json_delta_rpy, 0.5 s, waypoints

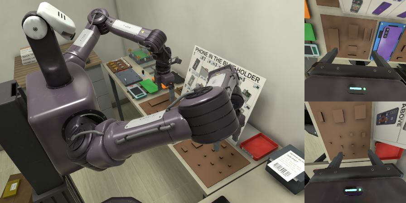R 518 -234 88, 0 0 -100, 100 0 0, 79. L 482 148 118, 0 0 -100, 0 -100 0, 110. Base. Camera 75 -651 723, 31 75 -58, 88 -45 -11

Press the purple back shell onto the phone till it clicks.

{"right": {"position": {"x": 0.0, "y": 0.1, "z": -0.1}, "rotation": {"roll": 0.0, "pitch": 0.1, "yaw": 0.0}}, "left": {"position": {"x": 0.7, "y": -1.2, "z": -0.6}}, "base": {"forward": 0.1, "left": 0.0, "turn_left": 0.0}}
